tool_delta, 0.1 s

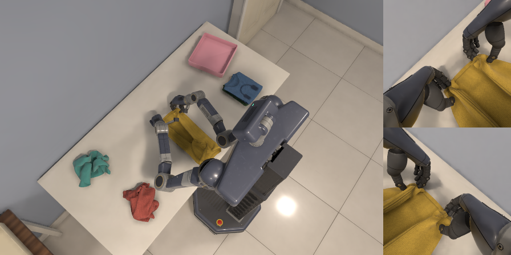R -56 1729 898, -9 99 -10, -90 -3 44, 29, tips 15 23 125, 21 67 126, 4 68 125, -13 68 122, -28 69 109. L -150 1729 797, 10 99 10, 48 4 -88, 29, tips 15 -24 125, 21 -67 126, 4 -68 125, -13 -68 121, -28 -70 109. Base. Camera 1747, 2 91 41, 100 -2 0

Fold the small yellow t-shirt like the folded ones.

R500499505500500500490t500505500i500494500m500495500r500495500l500495500 L499502504500500500489t500494500i500506500m500505500r500505500l501505500 B500500500
